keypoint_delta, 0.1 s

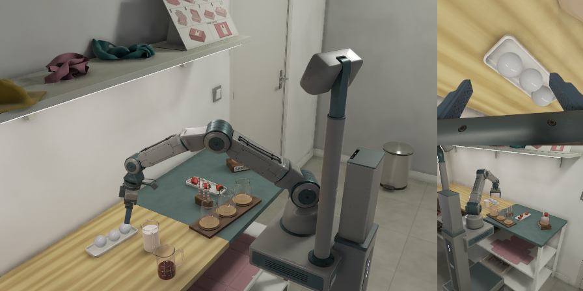R -385 912 1358, -25 97 -5, 18 0 -98, 104. Base. Camera 1015, -1 42 91, 100 2 0

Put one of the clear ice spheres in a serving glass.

R498508500507500462493500537
